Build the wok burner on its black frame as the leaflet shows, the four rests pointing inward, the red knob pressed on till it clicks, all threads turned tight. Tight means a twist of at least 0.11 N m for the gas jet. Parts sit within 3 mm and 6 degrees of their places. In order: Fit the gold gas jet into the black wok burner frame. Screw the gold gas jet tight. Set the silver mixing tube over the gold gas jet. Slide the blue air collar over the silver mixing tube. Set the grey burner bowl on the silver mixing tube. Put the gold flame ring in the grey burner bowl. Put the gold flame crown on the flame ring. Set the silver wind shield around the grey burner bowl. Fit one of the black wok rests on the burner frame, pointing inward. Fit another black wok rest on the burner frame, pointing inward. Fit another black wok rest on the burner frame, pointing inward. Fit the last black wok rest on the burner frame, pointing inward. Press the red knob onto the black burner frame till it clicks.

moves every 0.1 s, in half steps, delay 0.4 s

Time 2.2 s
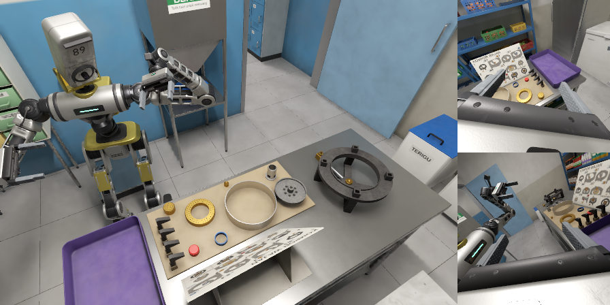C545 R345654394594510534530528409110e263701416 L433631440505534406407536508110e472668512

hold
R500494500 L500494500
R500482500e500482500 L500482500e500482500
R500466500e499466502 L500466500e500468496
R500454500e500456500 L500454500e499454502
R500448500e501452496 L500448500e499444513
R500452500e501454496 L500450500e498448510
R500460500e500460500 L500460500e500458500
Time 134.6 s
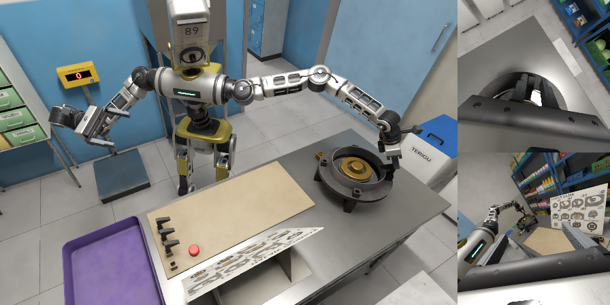C545 R410636410597510480478528407110e352682471 L662684416546587483465500406030e585624475

L398510470502530505500e490482526
L397512472502530505500e493488519
L397514472502530505500e494492515
L397514472503530503500
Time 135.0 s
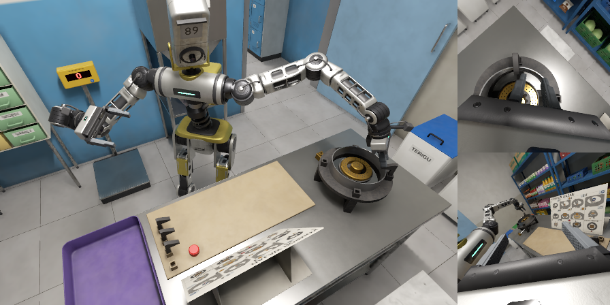C545 R410636410597510480478528407110e352682471 L641680410539589475445501416030e583617484

L397516473503530503500
L397514473502530505500
L397512472505530504500
L397514473505530504500
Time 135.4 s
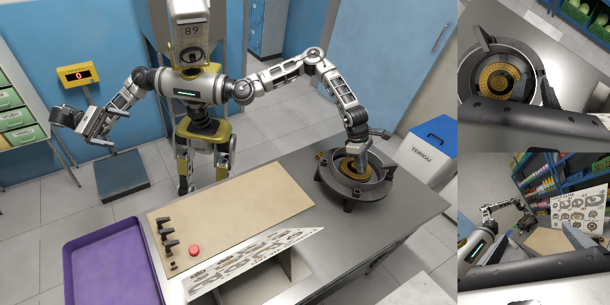C545 R410636410597510480478528407110e352682471 L618683404530590469427501431030e581614487

L397516473503530503500
L399514474503530503500e509516476
L399512474506530502500e512522468
L399512474504530501500
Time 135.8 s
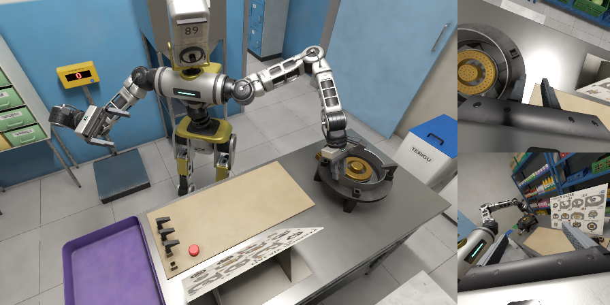C545 R410636410597510480478528407110e352682471 L598685399522592466415501447030e581613486

L399514474503530503500
L399514474504530501500
L398514476504530501500
L398514476504530501500
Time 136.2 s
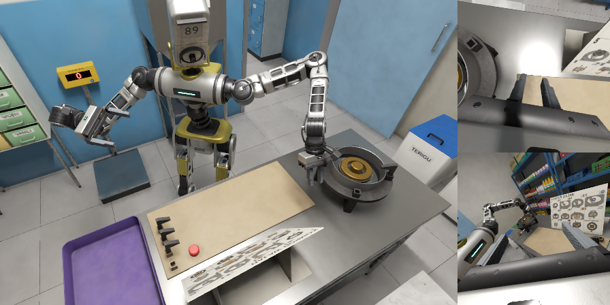C545 R410636410597510480478528407110e352682471 L572689392511593465404501471030e583617479

L400512475504530501500
L399512474504530501500
L399514474504528500500
L400514477504528500500
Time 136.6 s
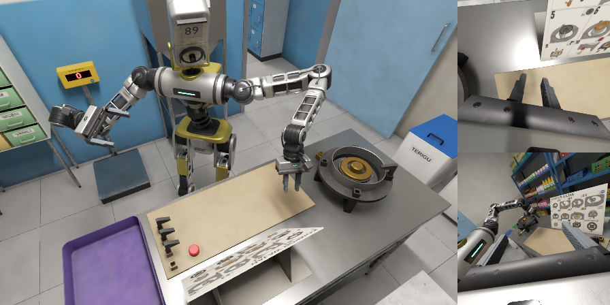C545 R410636410597510480478528407110e352682471 L550692387503594466400501494030e585626466

L400512477504530500500
L400512475504530500500e443582414
L399512474504530500500e438564421
L398512476503530499500
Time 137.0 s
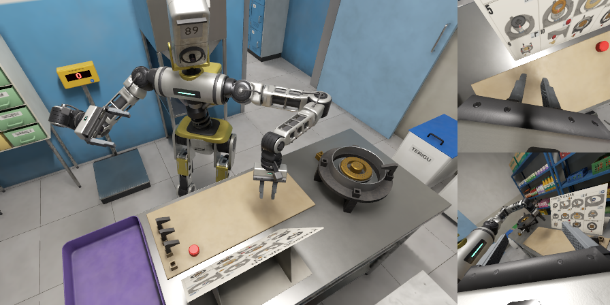C545 R410636410597510480478528407110e352682471 L527695381495595470401500516030e582647447

L400514477503530499500
L400514477503530499500
L400512477503530499500
L400512477503530497500
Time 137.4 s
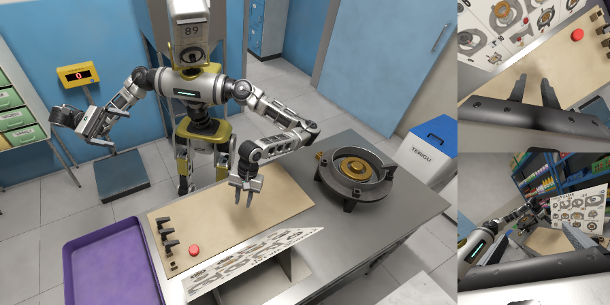C545 R410636410597510480478528407110e352682471 L505697376490596475408500539030e568663429

L400512475503528497500
L402512477503528499500
L402512477503530499500
L402512476501530498500
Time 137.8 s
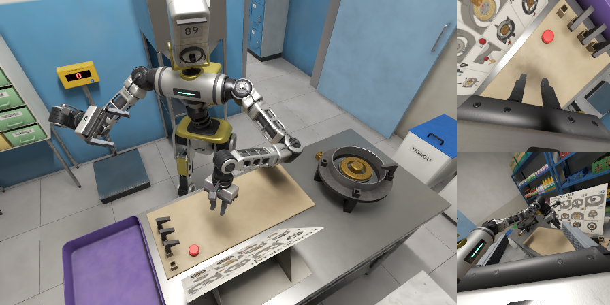C545 R410636410597510480478528407110e352682471 L482700370486597481420500559030e549669416

L402512476501528498500
L408512478501528498500
L425510482501522498500
L444508485501516498500
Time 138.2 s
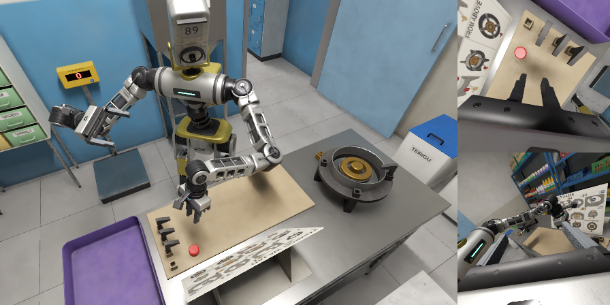C545 R410636410597510480478528407110e352682471 L460703365485598487435500576030e529669408

L456506487500514500500
L461506489500512500500
L477502493
L494500500500502500500
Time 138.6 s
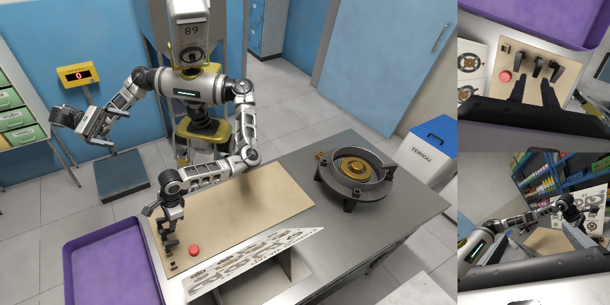C545 R410636410597510480478528407110e352682471 L443705361485598491450500586030e511665405

hold
hold
hold
L501512498
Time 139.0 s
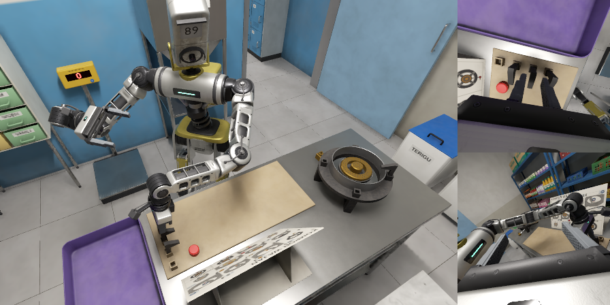C545 R410636410597510480478528407110e352682471 L438706360485599492454500589030e505664405

L503526499
L502542501
L502550501
L500544500499500502500
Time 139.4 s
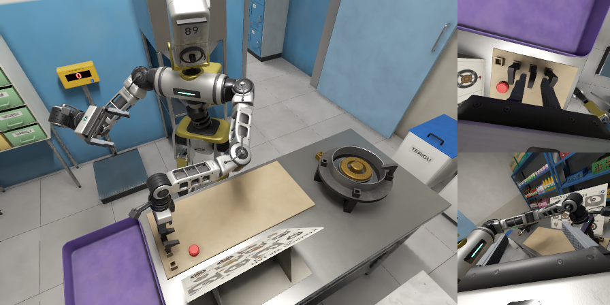C545 R410636410597510480478528407110e352682471 L438706360485598492455500589030e505664405

L500532500
L500518500
L500510500
hold
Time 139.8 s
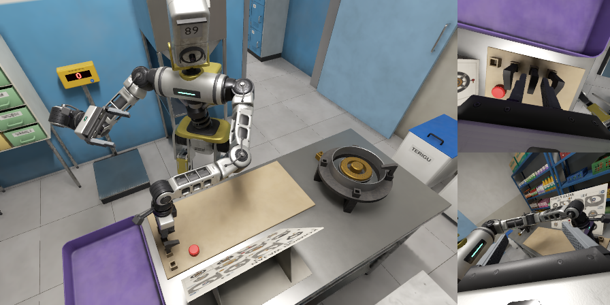C545 R410636410597510480478528407110e352682471 L438716360484598492455500589030e506668406

hold
L500500500500500500470
hold
hold
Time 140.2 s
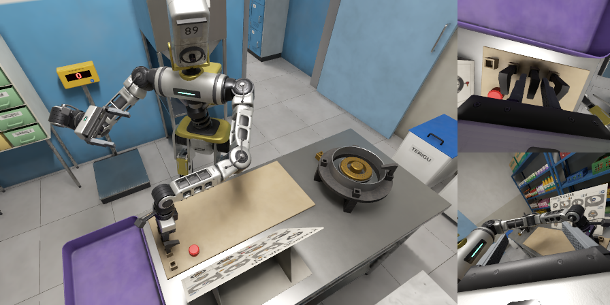C545 R410636410597510480478528407110e352682471 L438719360484598492455500589030e506670406

hold
L500496500
L500484500
L502470501500498500500
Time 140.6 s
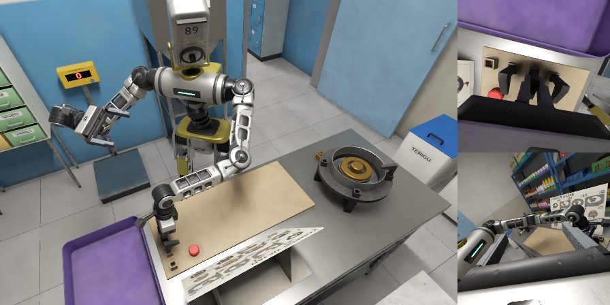C545 R410636410597510480478528407110e352682471 L438719360484598492455500589014e506670406

L513452505500492500500
L526442510500484500500
L548452520503474499500e546502498
L560468527502466501500
L568482530500462500500
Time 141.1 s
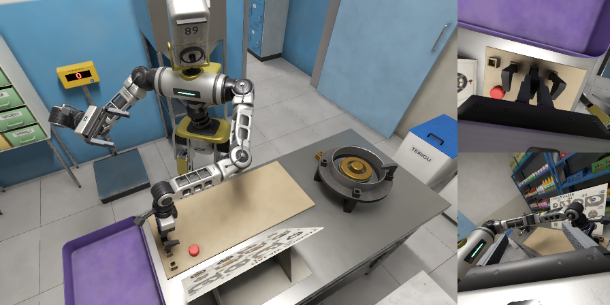C545 R410636410597510480478528407110e352682471 L438715360484598491454500589014e506668406

L570484531501464498500
L570486531503464499500
L570486531502464501500
L570488531500464500500
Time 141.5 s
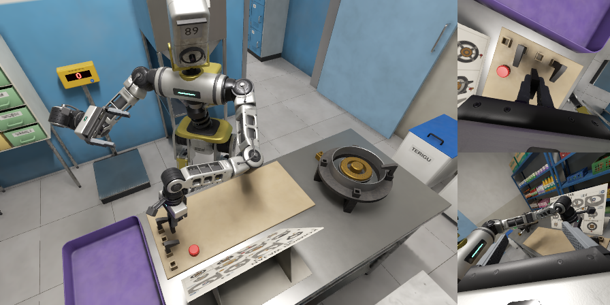C545 R410636410597510480478528407110e352682471 L449706365486598488436500576014e516668406

L570488531500462500500e563494520
L570488531503462499500e566482519
L570486531503464499500
L570486531500464500500e561484525
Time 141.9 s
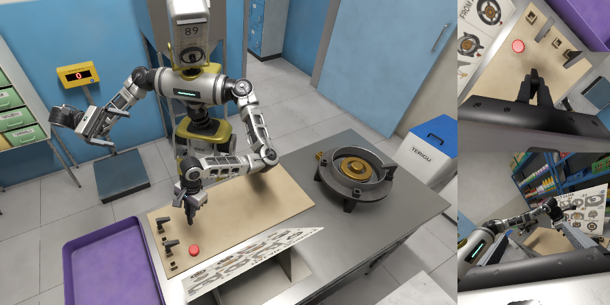C545 R410636410597510480478528407110e352682471 L467702372490598484415500553014e534671410

L569486533500464500500e564474529
L569488533502464501500e563474532
L570488531502464501500e557476535
L570488531501464498500
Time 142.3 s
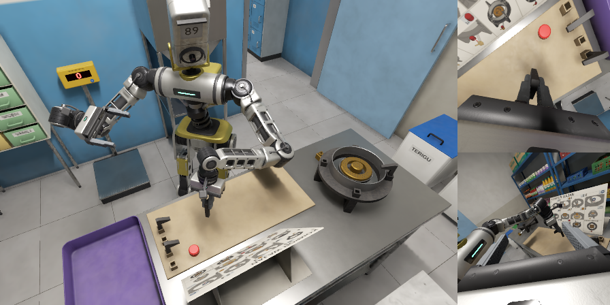C545 R410636410597510480478528407110e352682471 L480700378494598483405500530014e545668413

L570486531501464498500
L569486533500464500500
L569488533500464500500
L570486531500464500500
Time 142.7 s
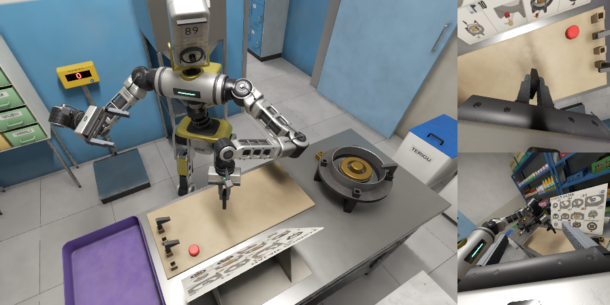C545 R410636410597510480478528407110e352682471 L496697385499598482400499503014e559663421

L570486531502464501500
L569486533503464499500
L569486533501464498500
L569486533500464500500
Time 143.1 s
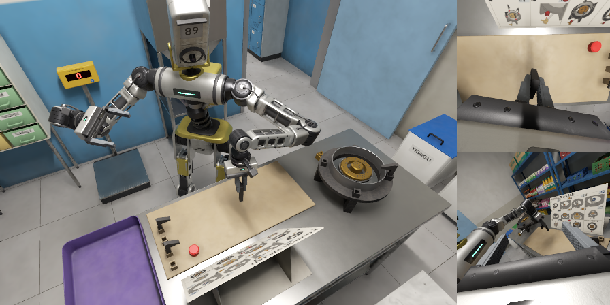C545 R410636410597510480478528407110e352682471 L513694393505598482404499471014e574655435

L569486533500464500500
L569488533500464500500
L569488533500464500500
L570486531501464498500
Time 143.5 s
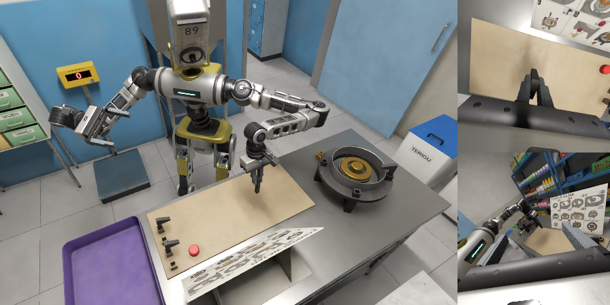C545 R410636410597510480478528407110e352682471 L527692400509598485414500449014e581647445

L569486533501464498500
L569486533500464500500
L569486533500464500500
L569486533501464498500
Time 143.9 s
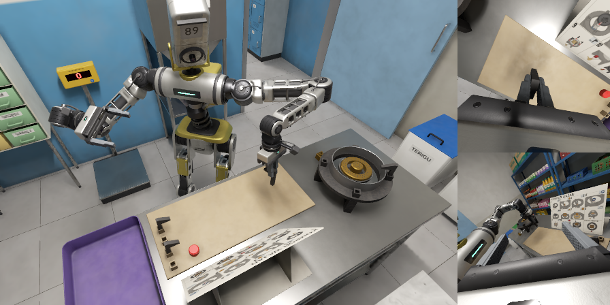C545 R410636410597510480478528407110e352682471 L544689408513598488434500425014e586629467

L567486532501464498500e489478558
L569486533500464500500e486484553
L569486533500464500500
L567486532500464500500
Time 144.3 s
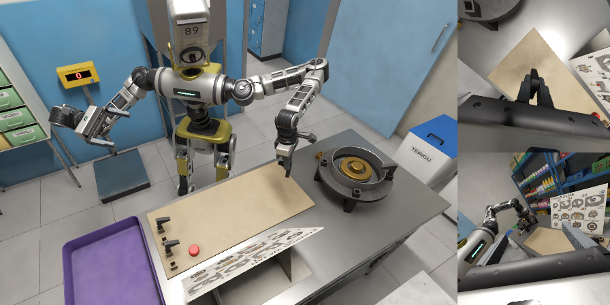C545 R410636410597510480478528407110e352682471 L558686414516598492455500411014e584621479

L567486532501464498500
L568486535501464498500
L568486535500464500500
L569486533500464500500
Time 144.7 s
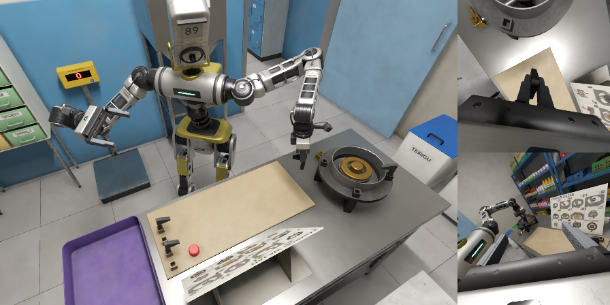C545 R410636410597510480478528407110e352682471 L573683421517598496481500402014e581617491

L567486532500464500500
L567486532501464498500e495500513
L566486534501464498500
L566486534500464500500
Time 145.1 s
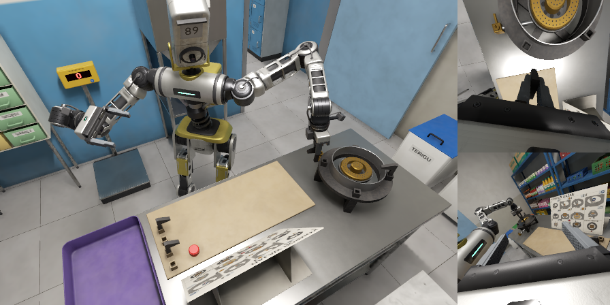C545 R410636410597510480478528407110e352682471 L588680429517598501509500400014e578614499

L567486532500464500500
L567486532501466498500
L567486532501466498500
L566488534500464500500
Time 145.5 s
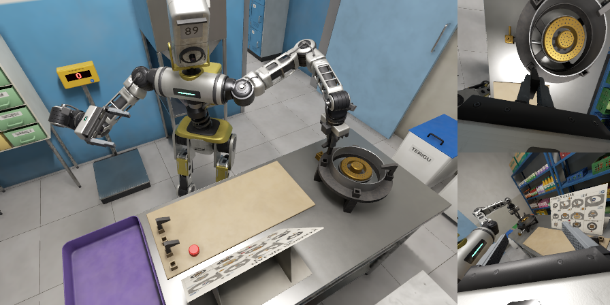C545 R410636410597510480478528407110e352682471 L603678436516598506537500407014e576613502

L567490532500464500500
L567492532501464498500
L567494532501464498500
L567500532501464498500
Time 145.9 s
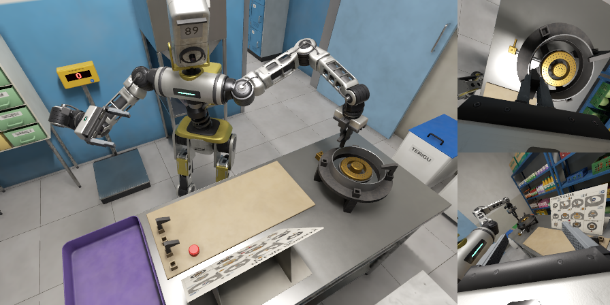C545 R410636410597510480478528407110e352682471 L618675444514598511561500420014e576612501

L563512531500464500500
L546530524500466500500
L530544516501468498500
L514542508501476498500
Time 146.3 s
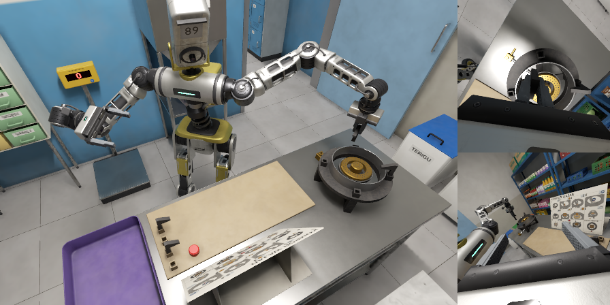C545 R410636410597510480478528407110e352682471 L635674452510598515582500443014e579614495

L502532501501484498500
L498520499500490500500
L498510499500494500500
L500502500
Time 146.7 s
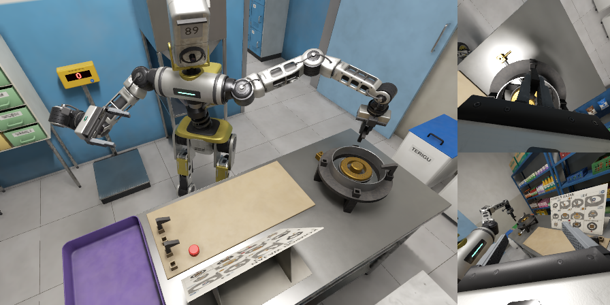C545 R410636410597510480478528407110e352682471 L643682456506598517593500464014e582619490

hold
hold
hold
hold
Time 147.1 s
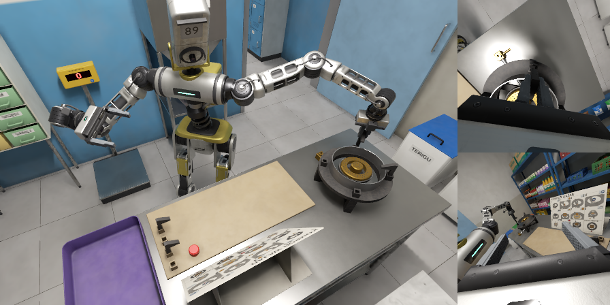C545 R410636410597510480478528407110e352682471 L643685455506598517595500469014e583620489

hold
hold
L499498502
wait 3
L501506503495502502500
L502514507
L502518507495502502500
L501518503
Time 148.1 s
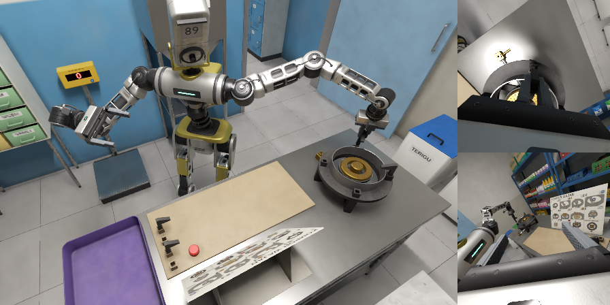C545 R410636410597510480478528407110e352682471 L643685456506598517595500469014e583619489

L499522502
L500528500
L500528500
L500522500
